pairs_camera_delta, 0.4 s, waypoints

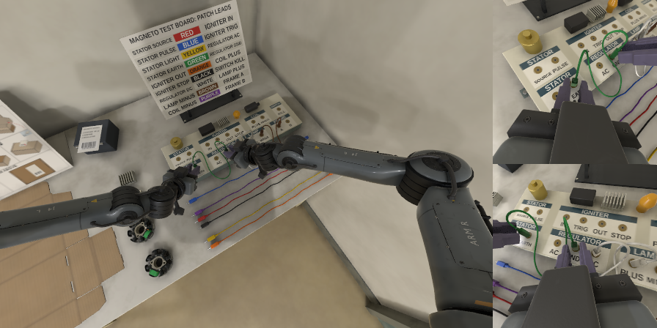R -62 -47 746, -62 -12 78, 57 -75 33, 20. L -191 20 716, 18 -39 90, 97 23 -10, 20. Base. Head -3 66. Camera 736, 0 -40 -92

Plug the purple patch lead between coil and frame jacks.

R: position x=+74 y=-16 z=-54 rotation rx=-0.6 ry=+12.4 rz=-18.6 | L: position x=+8 y=+17 z=-69 rotation rx=-14.3 ry=-6.2 rz=+12.0 | head pan=-0.1 tilt=+0.0
